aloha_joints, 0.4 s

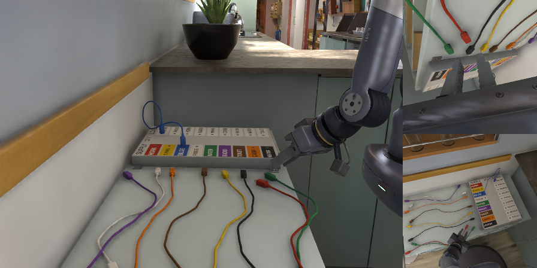R joints -38 36 129 -87 47 -9, 382 45 75, 56 -49 -67, 74 65 14, 23. Torso joints 382. Base. Camera 514 871 383, 5 -96 -29, -100 -6 0
[-0.664, 0.637, 2.245, -1.521, 0.822, -0.156, 0.21, 0.382, 0.000, 0.000, 0.000]

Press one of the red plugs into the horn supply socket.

[-0.707, 0.758, 2.191, -1.491, 0.870, -0.247, 0.21, 0.382, 0.000, 0.000, 0.000]
